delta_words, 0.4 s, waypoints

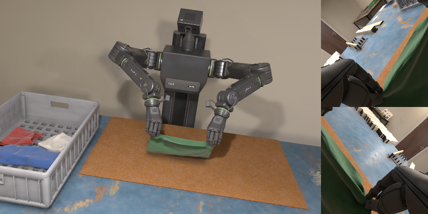R 49 676 1203, 2 100 -10, 23 -10 -97, 0, tips 12 33 105, 19 43 106, 2 40 106, -11 38 102, -23 39 92. L 276 677 1177, -4 100 -8, 45 10 89, 0, tips 11 -33 104, 17 -43 106, 3 -43 106, -11 -38 103, -23 -40 92. Base. Camera 807, 4 41 91, 99 -10 0

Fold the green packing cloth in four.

R left 1 down 3 near 4 tipaway 0t503523489i497485493m502493496r500501500l500501500 L down 2 near 3 tipaway 0t505478490i499514494m501508496r500499500l500500500
